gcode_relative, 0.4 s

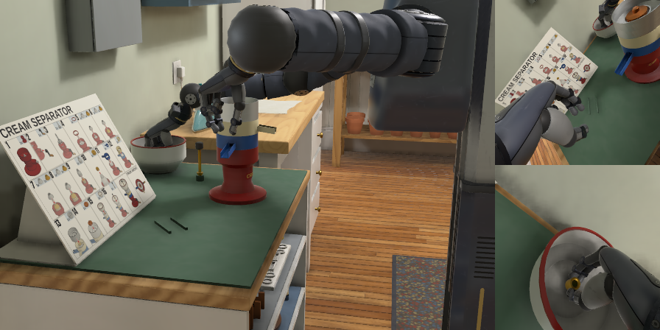R 741 -357 34, 0 0 -100, 100 -3 0, 14, tips 15 30 124, 24 59 126, 7 59 125, -10 41 58, -21 40 53. L 433 108 248, 0 0 -100, -89 45 0, 23, tips 15 -28 124, 24 -66 125, 7 -66 125, -10 -40 66, -21 -38 59. Base. Camera 156 1319 517, 18 -95 -27, -98 -19 0

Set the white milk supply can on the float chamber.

T1 G91 G1 X-4.4 Y3.7 Z20.1 A0.0 B0.0 C0.0 S0.3
T1 M100 (ring) -1.0 0.7 -0.3
T1 M100 (little) -0.4 1.0 -1.0
T2 G91 G1 X0.0 Y0.0 Z0.0 A0.0 B0.0 C0.0 S23.3
